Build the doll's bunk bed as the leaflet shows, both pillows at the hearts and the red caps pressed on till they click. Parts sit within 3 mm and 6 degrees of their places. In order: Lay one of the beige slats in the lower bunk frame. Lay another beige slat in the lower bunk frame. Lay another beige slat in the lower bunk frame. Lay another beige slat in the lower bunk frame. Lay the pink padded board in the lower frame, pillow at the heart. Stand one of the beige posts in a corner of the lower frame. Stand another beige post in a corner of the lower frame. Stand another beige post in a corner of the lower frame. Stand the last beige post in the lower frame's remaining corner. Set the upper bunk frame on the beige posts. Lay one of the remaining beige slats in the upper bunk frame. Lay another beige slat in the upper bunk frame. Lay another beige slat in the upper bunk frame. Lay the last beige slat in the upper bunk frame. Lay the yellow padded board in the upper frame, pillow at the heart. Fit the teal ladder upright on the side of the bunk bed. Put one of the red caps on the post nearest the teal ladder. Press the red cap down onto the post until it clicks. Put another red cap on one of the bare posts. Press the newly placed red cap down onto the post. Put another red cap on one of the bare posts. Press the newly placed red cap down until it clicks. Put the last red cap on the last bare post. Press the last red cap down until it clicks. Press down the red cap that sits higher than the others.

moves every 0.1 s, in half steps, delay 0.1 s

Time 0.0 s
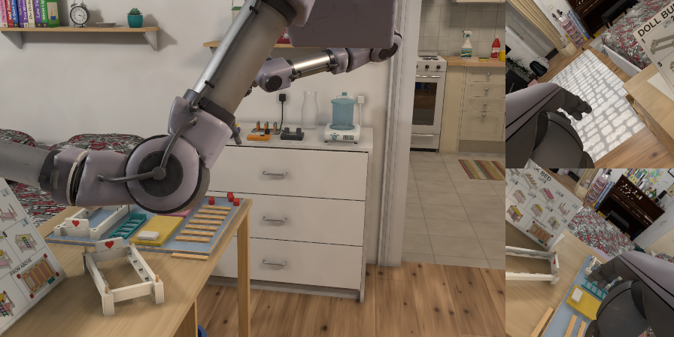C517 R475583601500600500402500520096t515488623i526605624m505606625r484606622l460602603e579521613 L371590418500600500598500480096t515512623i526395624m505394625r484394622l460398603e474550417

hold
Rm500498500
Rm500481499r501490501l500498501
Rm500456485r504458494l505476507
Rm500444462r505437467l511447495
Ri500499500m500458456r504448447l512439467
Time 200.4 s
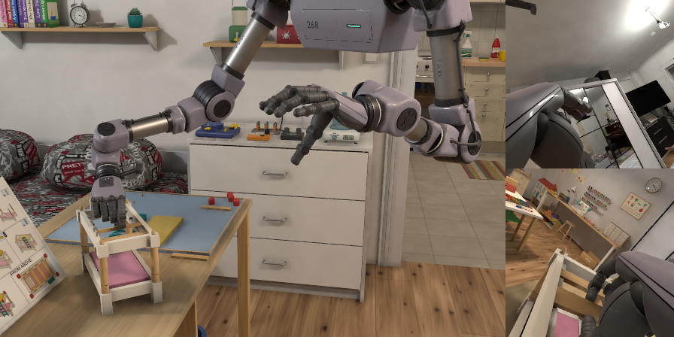C517 R419629561513594470522468408007t515530608i522561609m505544564r488542557l472539552e472563630 L513549472423554466541583539096t515512623i526395624m505394625r484394622l460398603e612573553

R498502503508500503500
R499502502516500508500
R501504498519500511500
R502504497518500509500
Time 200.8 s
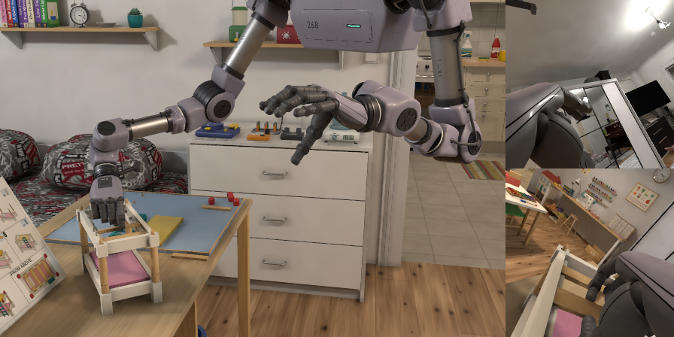C517 R419630561510597479523477405007t515530608i522561609m505544564r488542557l472539552e473563628 L513549472423554466541583539096t515512623i526395624m505394625r484394622l460398603e612573553

R501502498513500506500
R500500500
hold
hold
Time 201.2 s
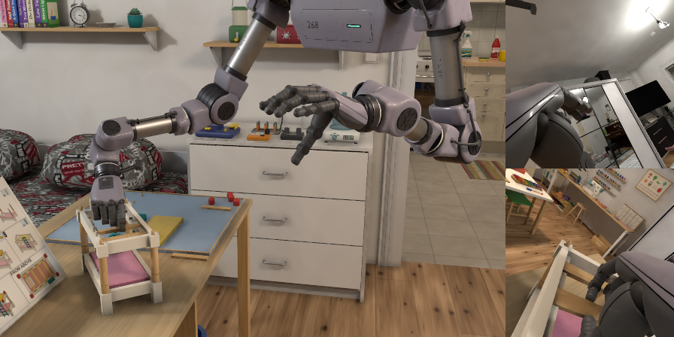C517 R419630561507599484524483404007t515530608i522561609m505544564r488542557l472539552e475564627 L513549472423554466541583539096t515512623i526395624m505394625r484394622l460398603e612573552

hold
Rt501501500i500498500
Rt500499500i500501500
hold
Rt500499500
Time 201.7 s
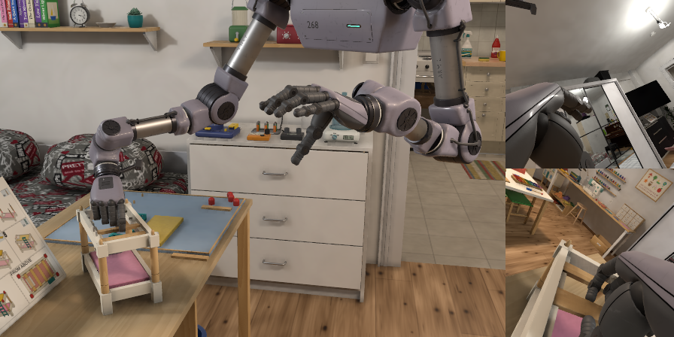C517 R419630561507599484524483404009t515530608i522562610m505544564r488542557l472539552e475564627 L513549472423554466541583539096t515512623i526395624m505394625r484394622l460398603e612573552

Rt500499500i500501500
Rt500497500i500502500
Rt500496500i501505500
Rt500497500
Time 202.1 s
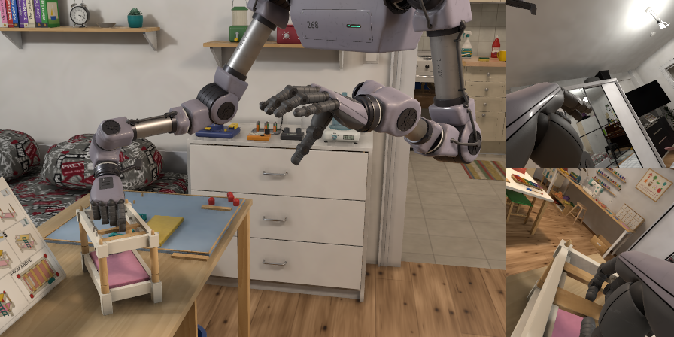C517 R419630561507599484524483404010t515528608i522563610m505544564r488542557l472539552e475564627 L513549472423554466541583539096t515512623i526395624m505394625r484394622l460398603e612573552

Rm500500502r500499502l500499502
Rm500499506r500499505l500499504
Rm500499507r500499505l500499505
Rm500500506r500499506l500499505
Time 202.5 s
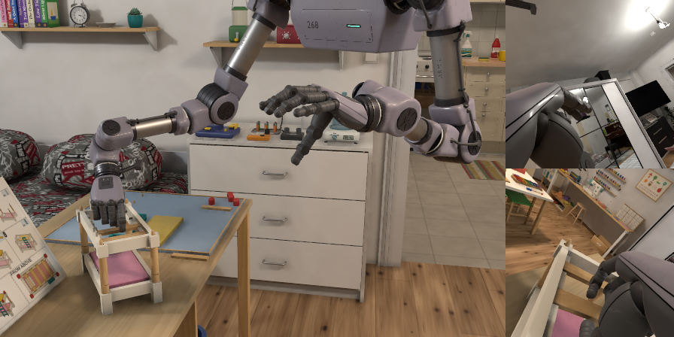C517 R419630561507599484524483404015t515526608i523567610m505544567r488541559l473538554e475564627 L513549472423554466541583539096t515512623i526395624m505394625r484394622l460398603e612573552

Rm500500504
Rm500500503
Rr500500501l500500501
Rr500500501
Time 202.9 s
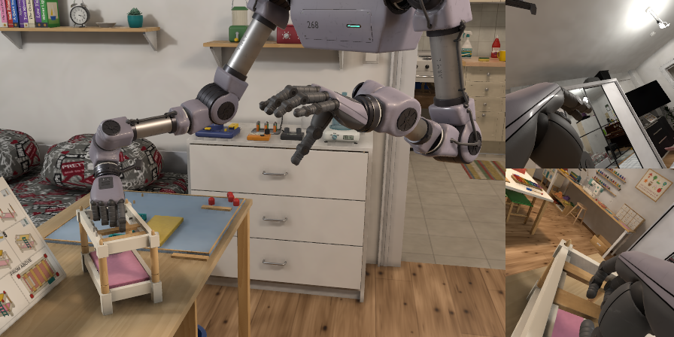C517 R419630561507599484524483404015t515525608i523567610m505543574r489540566l473538559e475564627 L513549472423554466541583539096t515512623i526395624m505394625r484394622l460398603e612573552

hold
R501502498
hold
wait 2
R502476501
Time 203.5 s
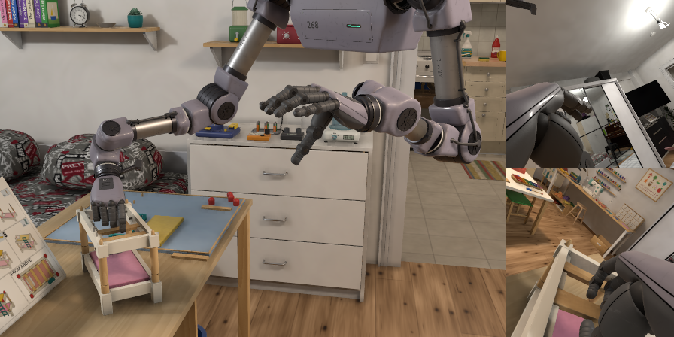C517 R419631561507599484524483404015t515525608i523567610m505543574r489540566l473538559e475564627 L513549472423554466541583539096t515512623i526395624m505394625r484394622l460398603e612573552

R503456502501502498500
R509458516507512493500
R516474527512524486500
R519486537516532484500
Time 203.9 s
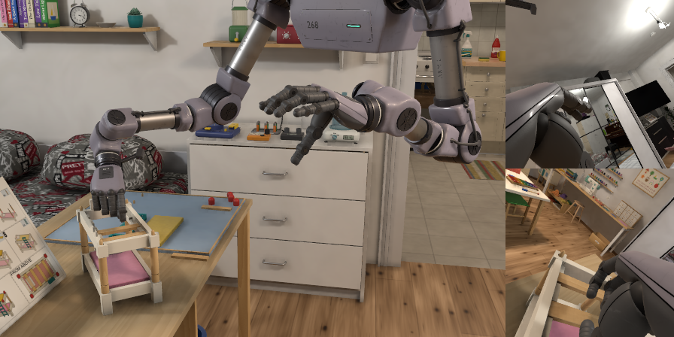C517 R420624563509599487518486403015t515525608i523567610m505543574r489540566l473538559e476565630 L513549472423554466541583539096t515512623i526395624m505394625r484394622l460398603e612573552

R518490538516532484500
R519490537516532484500
R521490538517532482500
R521490538517532482500
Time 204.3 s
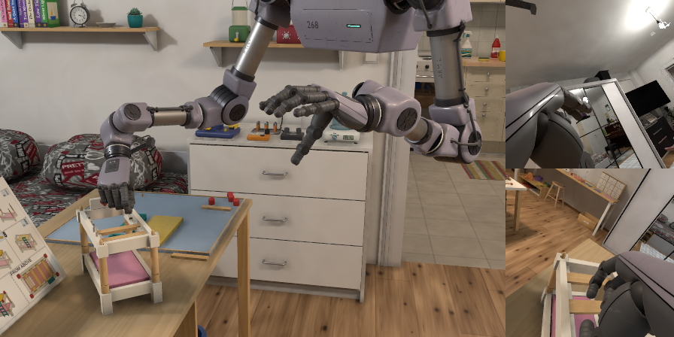C517 R425621572520598496491498400015t515525608i523567610m505543574r489540566l473538559e483567641 L513549472423554466541583539096t515512623i526395624m505394625r484394622l460398603e612573552

R521490538517534482500
R519490537517534482500
R518490538517532482500
R519488539517532482500
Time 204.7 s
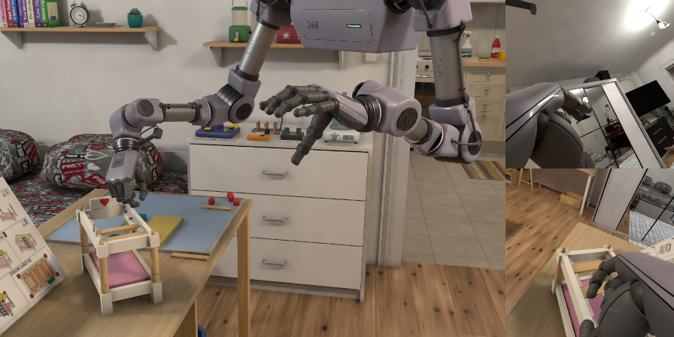C517 R429619579530595501470511405015t515525608i523567610m505543574r489540566l473538559e486567647 L513549472423554466541583539096t515512623i526395624m505394625r484394622l460398603e612573552

R519490539517532482500
R519490539518534483500
R519490537517532482500
R519490539517532482500
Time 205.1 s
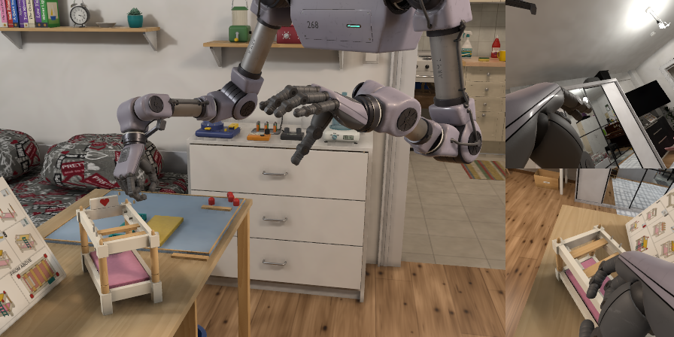C517 R434616589544590504449529419015t515525608i523567610m505543574r489540566l473538559e488566657 L513549472423554466541583539096t515512623i526395624m505394625r484394622l460398603e612573552

R519490539516532484500
R519490539518532483500
R519492539517532482500
R517490540517532482500
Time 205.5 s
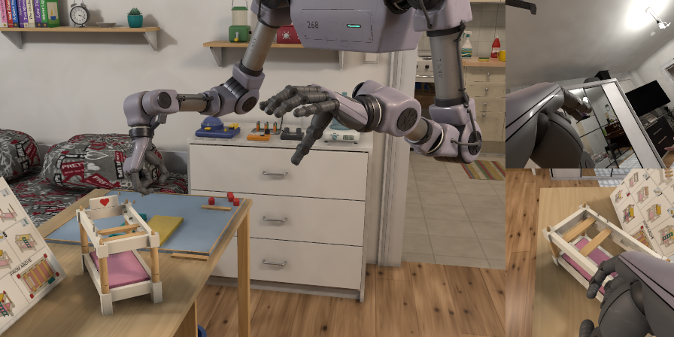C517 R438614597555583503436544437015t515525608i523567610m505543574r489540566l473538559e489563664 L513549472423554466541583539096t515512623i526395624m505394625r484394622l460398603e612573552

R518490541517532482500
R521490540517532482500
R521490540517532482500
R518492541516532484500
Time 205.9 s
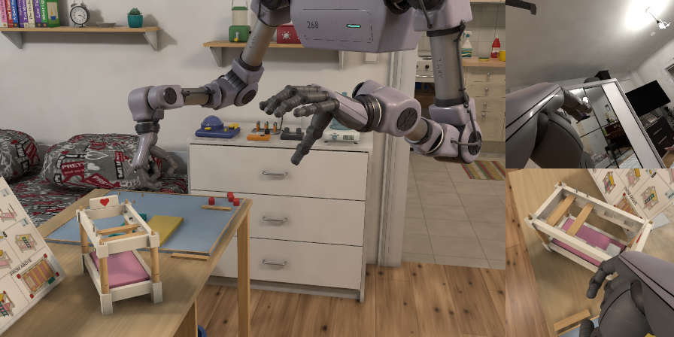C517 R442612604564577499431557456015t515525608i523567610m505543574r489540566l473538559e488559671 L513549472423554466541583539096t515512623i526395624m505394625r484394622l460398603e612573552

R518492541516532484500
R520494542517532485500
R520496542517532485500
R519500544516534487500
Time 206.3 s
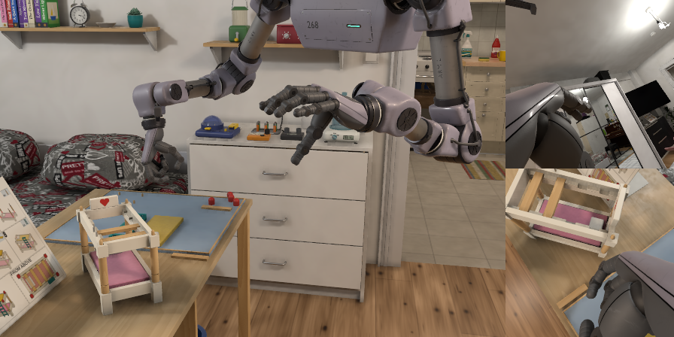C517 R446610613571570492430568480015t515525608i523567610m505543574r489540566l473538559e487552681 L513549472423554467541583539096t515512623i526395624m505394625r484394622l460398603e612573552

R518504545517534489500
R518508548517534492500
R518510548516534494500
R518512548517534497500
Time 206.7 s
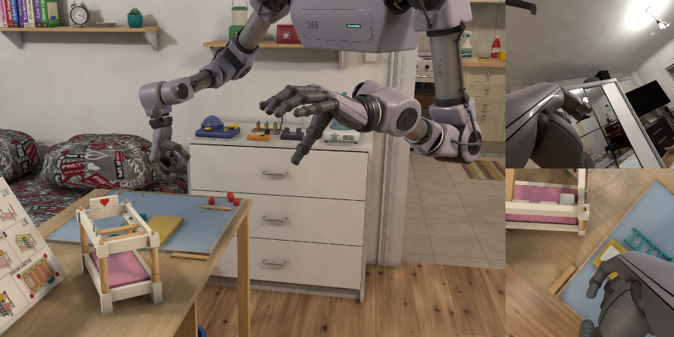C517 R450611623572567481434574509015t515525608i523567610m505543574r489540566l473538559e484539692 L513549472423554467541583539096t515512623i526395624m505394625r484394622l460398603e612573552

R516516549518534498500
R516520549517534499500
R514524550518534502500
R516526552517532504500
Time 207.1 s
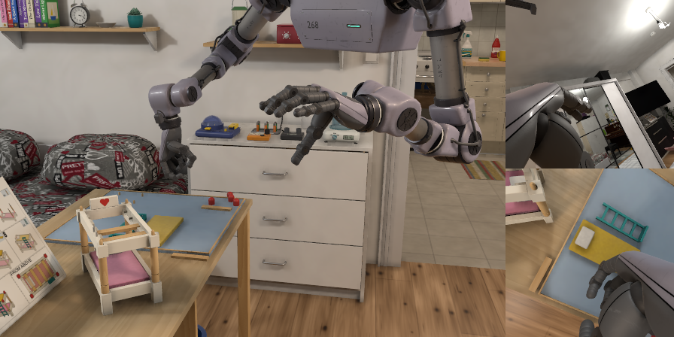C517 R453615633566570473439572534015t515525608i523567610m505543574r489540566l473538559e484530698 L513549472423554467541583539096t515512623i526395624m505394625r484394622l460398603e612573552

R516530549518532505500
R514532550518532505500
R514534548519532508500
R513532549519532508500
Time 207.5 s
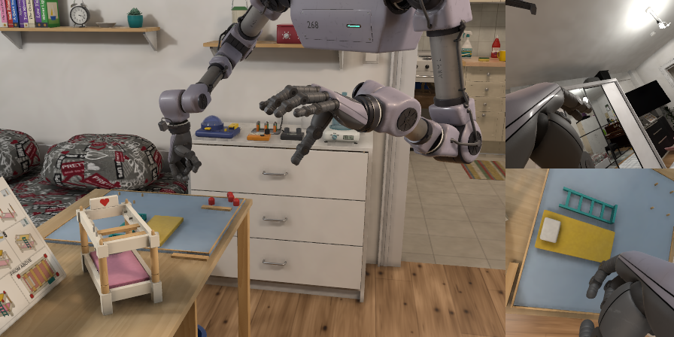C517 R456622643556576468446564556015t515525608i523567610m505543574r489540566l473538559e489529701 L513549472423554466541583539096t515512623i526395624m505394625r484394622l460398603e612573552

R516534549519532508500
R513534549519532508500
R514534548519530508500
R514532548519530508500
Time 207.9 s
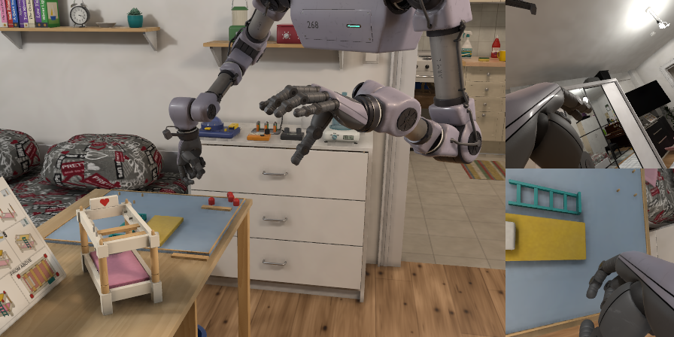C517 R458629653544583466458552574015t515525608i523567610m505543574r489540566l473538559e498533702 L513549472423554466541583539096t515512623i526395624m505394625r484394622l460398603e612573552

R514534548519532508500
R514536548519532508500
R513534545518530509500
R512534547519532508500
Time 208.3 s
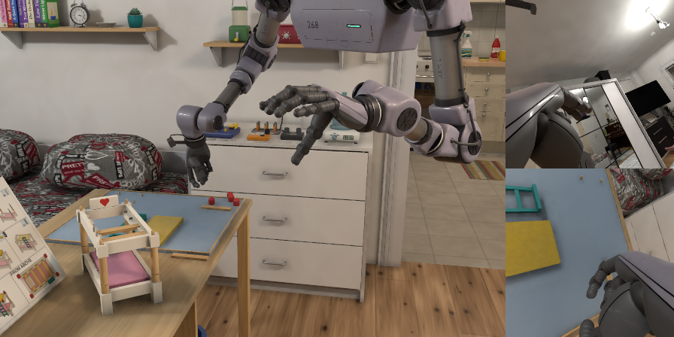C517 R460637663532589469474540588015t515525608i523567610m505543574r489540566l473538559e506539700 L513549472423554466541583539096t515512623i526395624m505394625r484394622l460398603e612573552

R514534548519532508500
R512534547519532508500
R513534545519530508500
R512534547519530508500
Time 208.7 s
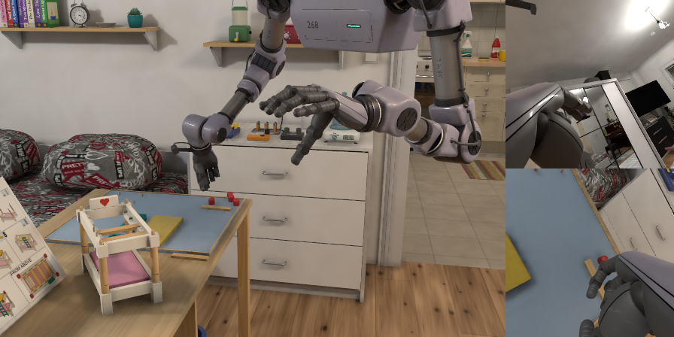C517 R462644673521595475493527596015t515525608i523567610m505543574r489540566l473538559e512544696 L513549472423554466541583539096t515512623i526395624m505394625r484394622l460398603e612573553

R512534547519530508500
R514534548521532509500
R513534545519532508500
R513534545519532508500
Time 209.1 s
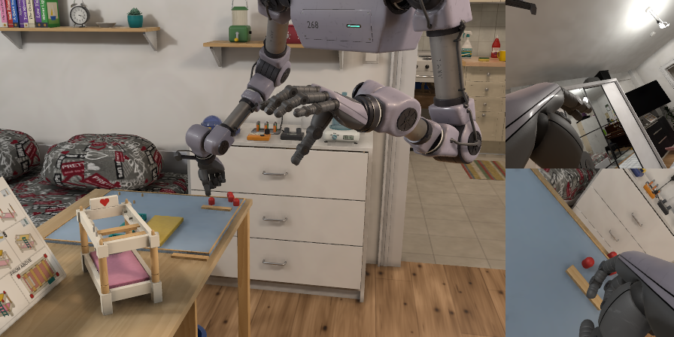C517 R464651683511598484514514598015t515525608i523567610m505543574r489540566l473538559e515549692 L513549472423554466541583539096t515512623i526395624m505394625r484394622l460398603e612573553

R511534545519532508500
R512534544519530508500
R511532541517528507500
R507520526511518505500
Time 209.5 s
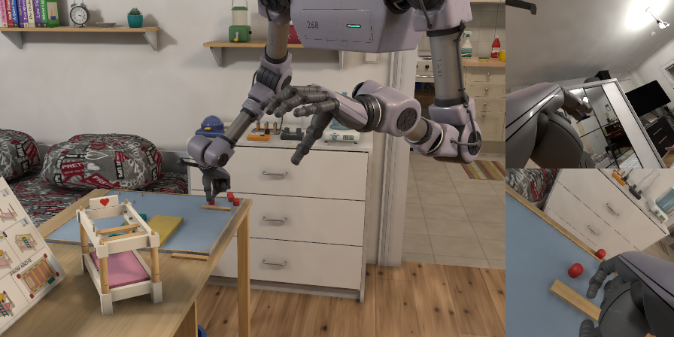C517 R466658693503600495535504594015t515525608i523567610m505543574r489540566l473538559e515555686 L513549472423554466541583539096t515512623i526395624m505394625r484394622l460398603e612573553

hold
hold
hold
R503506509506506502500
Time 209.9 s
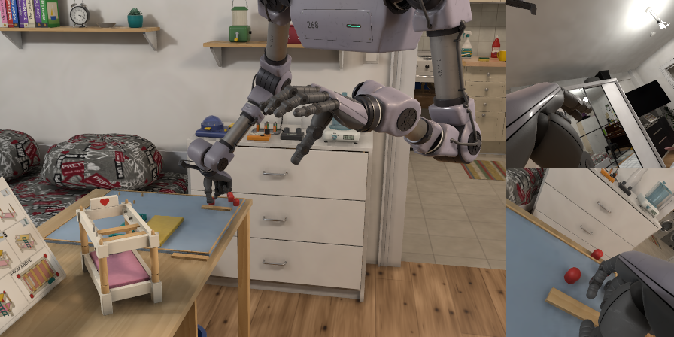C517 R466659694502600497538502593015t515525608i523567610m505543574r489540566l473538559e515555685 L513549472423554466541583539096t515512623i526395624m505394625r484394622l460398603e612573553

R505512518509510504500
R504510512506508502500
R501504503502504501500
hold
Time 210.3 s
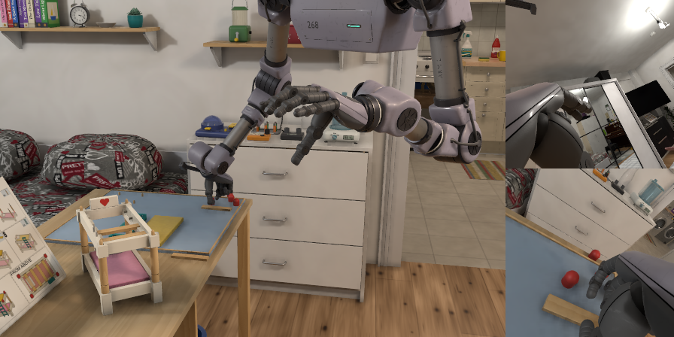C517 R467661696500600501542499591015t515525608i523567610m505543574r489540566l473538559e515557683 L513549472423554466541583539096t515512623i526395624m505394625r484394622l460398603e612573552

hold
R502518501
R501534503
R500534500
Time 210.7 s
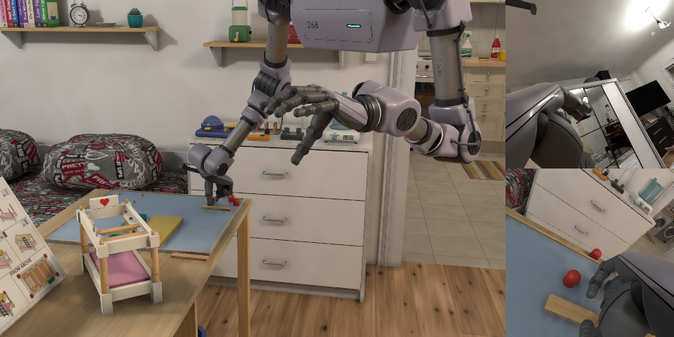C517 R467664697500600501543499590015t515525608i523567610m505543574r489540566l473538559e514559680 L513549472423554466541583539096t515512623i526395624m505394625r484394622l460398603e612573553

R498524499
R500514500
hold
hold
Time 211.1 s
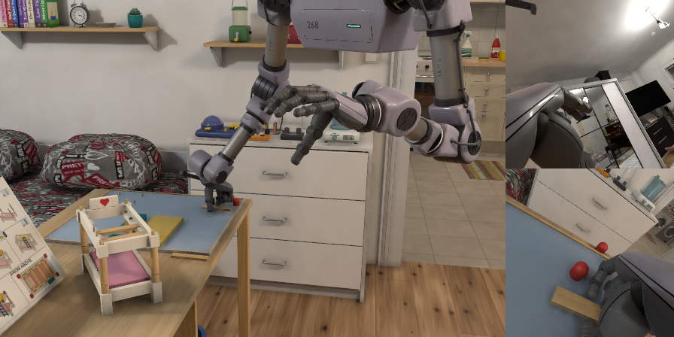C517 R467668697500600501543499591015t515525608i523567609m505543574r489540566l473538559e513561677 L513549472423554466541583539096t515512623i526395624m505394625r484394622l460398603e612573553

Rt500501501i500499501
Rt500505501i499496501
hold
Ri499495500
Ri499495500
Rt500501500i499495500
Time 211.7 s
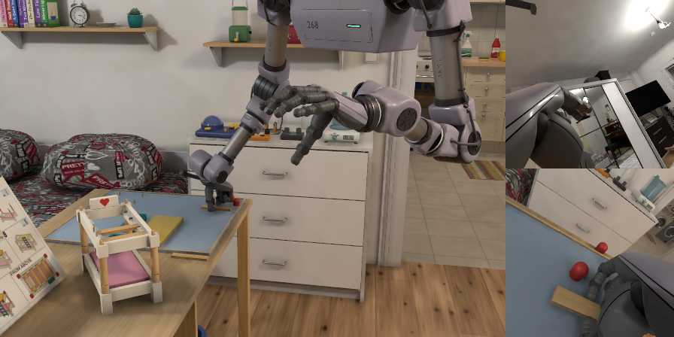C517 R467668697500600501543499591009t515530608i522563610m505543574r489540566l473538559e513561677 L513549472423554466541583539096t515512623i526395624m505394625r484394622l460398603e612573552

Rt500498499i500499499
Rt501502499i500498498m500500497r500500498l500500498
Ri500498498r500500497
Rt501504499i500496499m500500497l500500497
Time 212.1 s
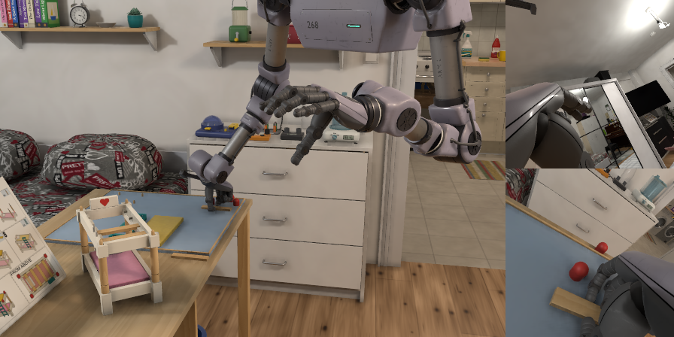C517 R467668697500600501543499590008t515529608i522561609m505543574r489540566l473538559e513561677 L513549472423554466541583539096t515512623i526395624m505394625r484394622l460398603e612573552

Rm500500497r500500497
Rm500500497r500500497l500500498
Rt500504499m500500497l500500498
R500498500m500500497r500500497l500500498
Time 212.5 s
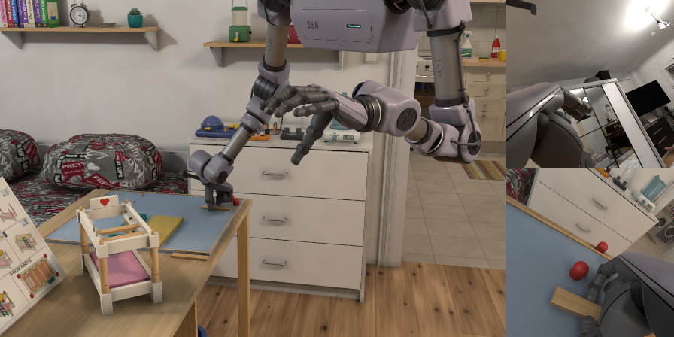C517 R467668697500600501543499591007t516530608i522560609m505543569r489540562l473538556e513561677 L513549472423554466541583539096t515512623i526395624m505394625r484394622l460398603e612573552

R500492500
R499480502t501504499i500496498m500500497r500501498l500501498
R495466497
R490454486498498499500
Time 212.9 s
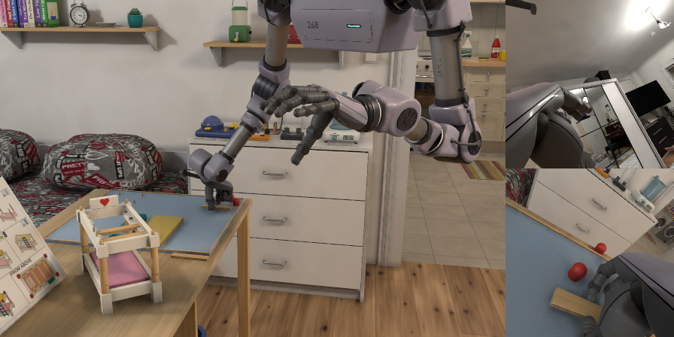C517 R467666697500600501543499590007t515530608i522560609m505543566r489540559l473538554e514560679 L513549472423554466541583539096t515512623i526395624m505394625r484394622l460398603e612573552

R477454458495494497500i500495498m500501499r500501499l500501499
R462456434493490496500
R444460422493488496500
R431462423493488496500
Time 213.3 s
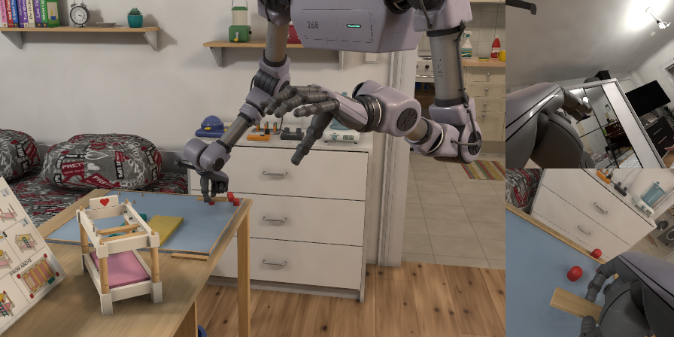C517 R461655687502600498538501592007t515530608i522560609m505544564r488542557l472539552e512557682 L513549472423554466541583539096t515512623i526395624m505394625r484394622l460398603e612573552

R421466423493488496500
R418468424493488496500
R420470425493490496500
R425470426495490497500
